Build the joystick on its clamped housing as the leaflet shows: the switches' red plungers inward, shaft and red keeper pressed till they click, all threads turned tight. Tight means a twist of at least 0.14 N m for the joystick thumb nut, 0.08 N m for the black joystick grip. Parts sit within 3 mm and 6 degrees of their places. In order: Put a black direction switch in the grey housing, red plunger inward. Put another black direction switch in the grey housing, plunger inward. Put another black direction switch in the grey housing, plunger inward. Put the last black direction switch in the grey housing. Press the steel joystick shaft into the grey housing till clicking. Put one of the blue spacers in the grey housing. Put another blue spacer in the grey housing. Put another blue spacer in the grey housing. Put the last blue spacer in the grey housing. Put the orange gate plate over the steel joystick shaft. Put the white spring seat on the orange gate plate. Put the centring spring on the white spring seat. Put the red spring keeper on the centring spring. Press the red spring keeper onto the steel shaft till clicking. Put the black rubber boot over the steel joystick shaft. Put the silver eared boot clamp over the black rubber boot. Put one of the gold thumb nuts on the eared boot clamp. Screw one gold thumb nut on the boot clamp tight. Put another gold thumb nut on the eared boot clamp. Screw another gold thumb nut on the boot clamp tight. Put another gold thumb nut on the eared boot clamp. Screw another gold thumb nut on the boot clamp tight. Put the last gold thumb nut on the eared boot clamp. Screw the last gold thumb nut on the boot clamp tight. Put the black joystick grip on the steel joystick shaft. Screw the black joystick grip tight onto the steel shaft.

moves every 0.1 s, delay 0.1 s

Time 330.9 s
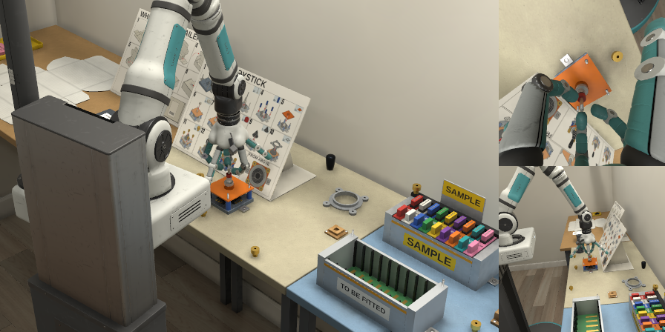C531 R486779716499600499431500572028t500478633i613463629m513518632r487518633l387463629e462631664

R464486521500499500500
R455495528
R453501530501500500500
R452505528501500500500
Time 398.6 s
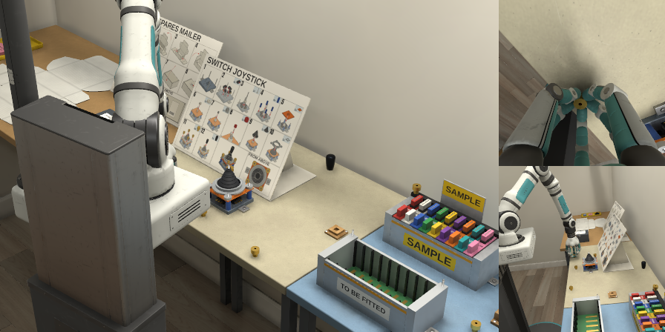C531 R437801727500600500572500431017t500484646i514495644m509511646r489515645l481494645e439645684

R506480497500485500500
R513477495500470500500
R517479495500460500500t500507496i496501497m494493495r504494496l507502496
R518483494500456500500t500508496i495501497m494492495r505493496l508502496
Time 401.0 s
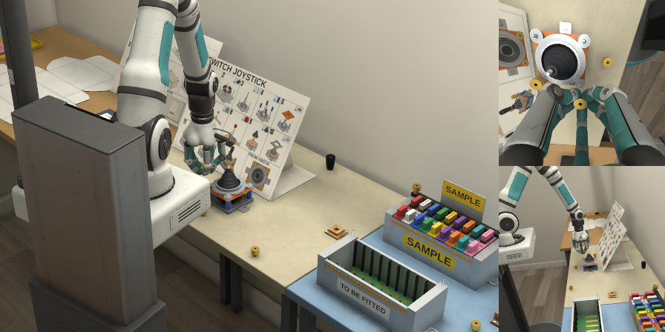C531 R470781717500600500400500500016t500485646i513496643m509511646r490515645l482494645e455631666

R505499498500457500500
R504500498500459500500m493493495
R503502498500466500500
R502505498500479500500
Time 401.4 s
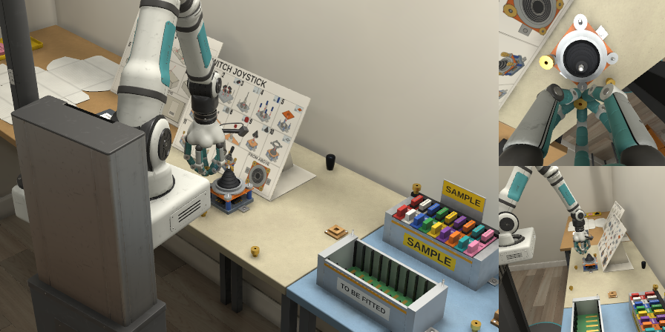C531 R472782716500600500423500437016t500485646i513496643m508511646r489515645l482494645e457631666

R502507498500490500500
R501504498501496500500t501506496i496499498m496496497r502495497l506501497
hold
hold
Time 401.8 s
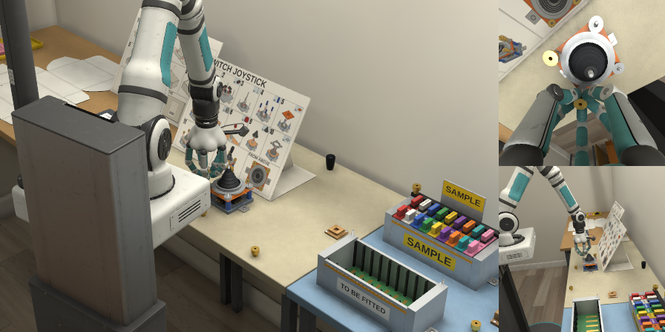C531 R472784716500600500429500430016t500484646i513495643m508512646r489515645l481493645e457632668

Rt501506497
R501499499
R503500498
R503500497
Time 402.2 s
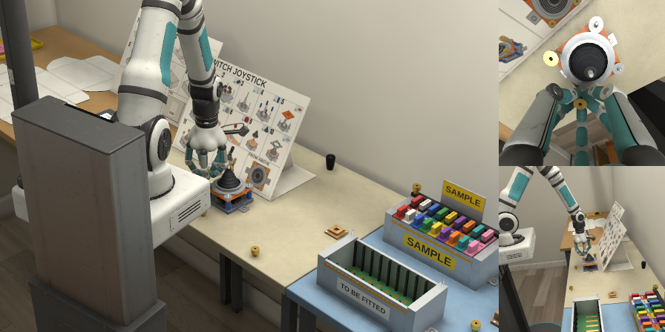C531 R473784716500600500429500430016t500484646i513495643m508512646r489515645l481493645e458632668

R502499498
hold
hold
R500502498
R500504498501500500500
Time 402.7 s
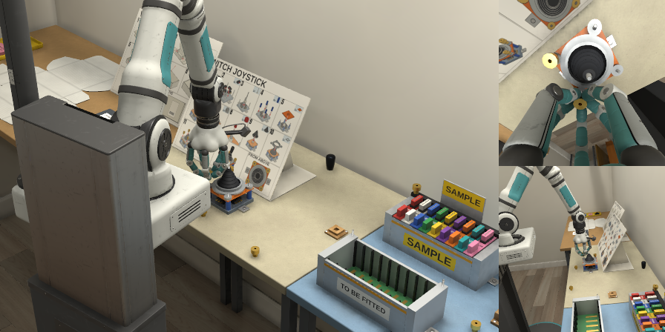C531 R473784716500600500429500430016t500484646i513495643m508512646r489515645l481493645e458632668

R500505498
R501504499
R501504499
R500504499m497496498r503496498l506502497
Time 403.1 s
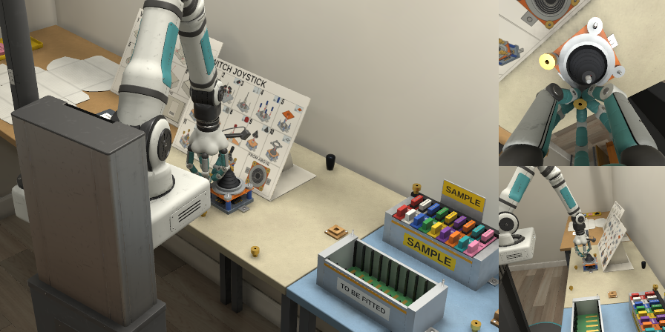C531 R473786715500600501429501430016t500484646i513495643m508512646r489515645l481493645e459634669

R500504498i495500497r504495498l507502497
R500502498
hold
Ri495500497m496494496r504494496l508502496
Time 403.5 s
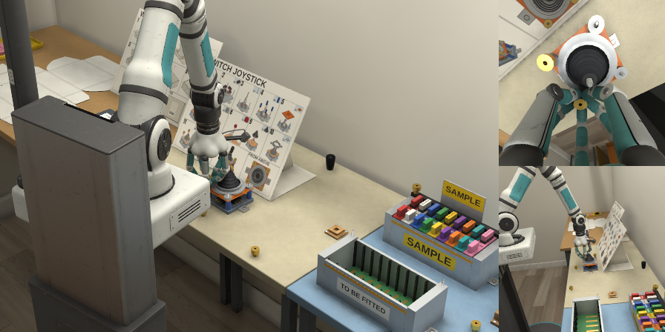C531 R473788715500600501429501430016t500485646i513495643m508512646r489515645l481494645e459634670

Rt501507496i493501496m495493495r505493495l509502495
Rt501508496i492501496m494492495r506491495l510503495
R501500499500502500500t501508496
R500500499500514498500t501508496
R499499499500528497500t501508496
R499499500501536496500
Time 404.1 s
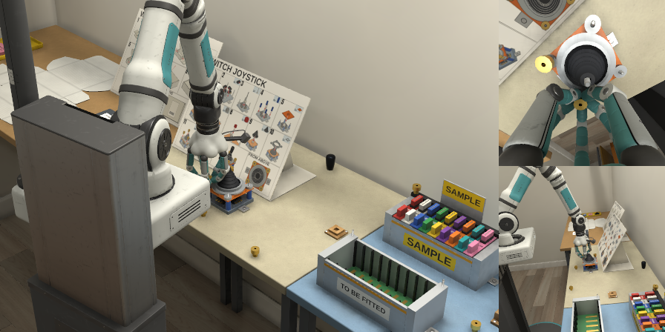C531 R473788715502600501419502441016t500485646i513495643m509511646r490515645l482494644e458634670

R499500500501539496500
R498499500502540497500t501508496i492502495m493493495r504491495l510501495
R499499501503541497500
R499500500503541497500t501508496i490504494m490494495r502492496l508501496
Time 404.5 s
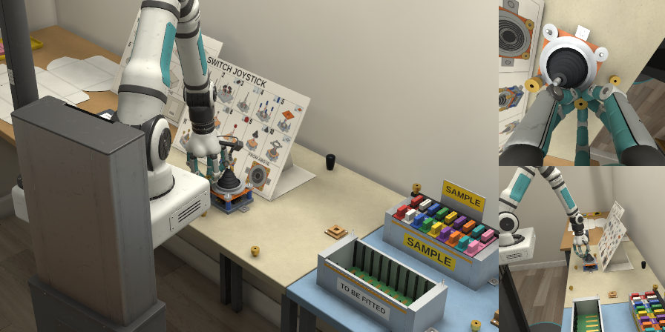C531 R472788716508600500400508495016t500484646i515494644m512510646r491514644l484494644e455634671

R499500499505544498500t501509495i489505493m488495494r501495498l506501497
R499499500506548499500
R500500500506551500500t501509495r504495497
R500500500506552500500
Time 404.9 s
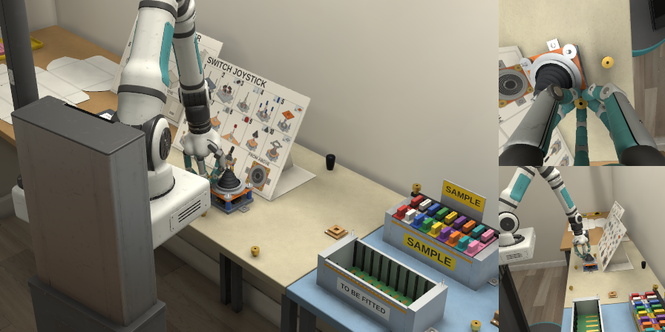C531 R472788716511599499415510552016t500484646i514495643m510511646r489513645l483493644e455634671

R501499500506552500500
R501499500506551500500
R501500500506551500500
R501500500506552501500t501509495i492504495m490495495r505494496l509494496
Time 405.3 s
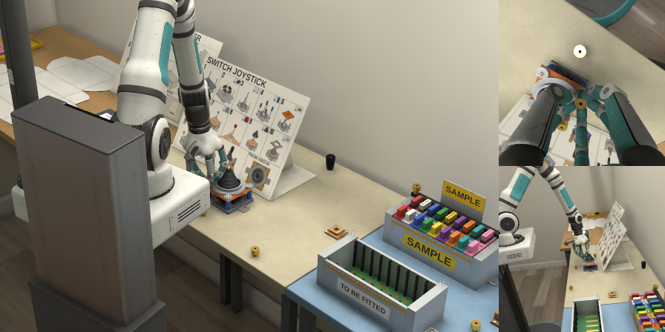C531 R472788716511599499476503597016t500484646i513495643m510511646r489514645l482498644e455634671

R501499500506553501500
R501499499506552500500t501508495r507494496l510498495
R501499499506552500500t501508495i491502495l508501496
R502499499506552500500t501508496m491493494r507494495l505504497
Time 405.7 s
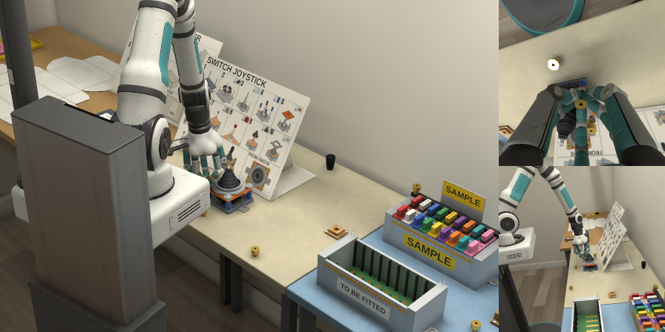C531 R472788716511599499560494580016t500485645i513496643m509512646r489515645l485491644e455634671

R502499499506552500500t501507496
R501499498506552500500t501507496r506493495l505505497
R501499498506552500500t502507496m490493494r506492495
R501499498505551500500t502507497l504504498
